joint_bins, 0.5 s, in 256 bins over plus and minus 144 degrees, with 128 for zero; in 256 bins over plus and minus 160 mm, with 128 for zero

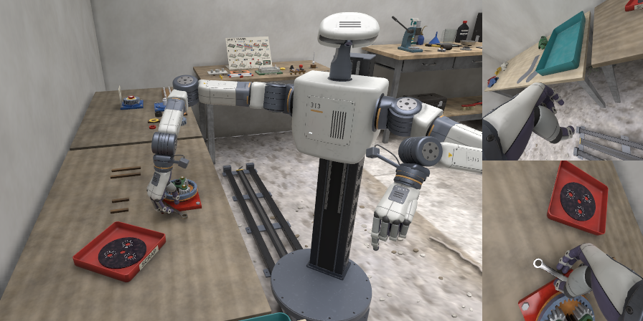R joints 100 68 -115 98 -96 67 -136, 499 -391 39, -44 10 -89, 87 -21 -45, 19, tips 15 30 124, 24 63 125, 6 64 125, -10 40 66, -21 39 59. L joints 65 70 -56 125 64 -75 43, 499 270 163, 0 0 -100, -99 17 0, 32, tips 15 -14 124, 15 -79 126, 6 -43 74, -9 -40 66, -21 -39 60. Torso joints 610. Base. Camera 1263 345 705, -77 -47 -44, -52 86 -1

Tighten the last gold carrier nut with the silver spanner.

128 128 126 128 128 126 129 49 128 128 128 128 128 128 128 128 128 128 128 128 128 128 128 128 128 128 128 128 128 128 85 128 128 128 128 128 128 128 128 128 128 128 128 128 128 128 128 128 128 128
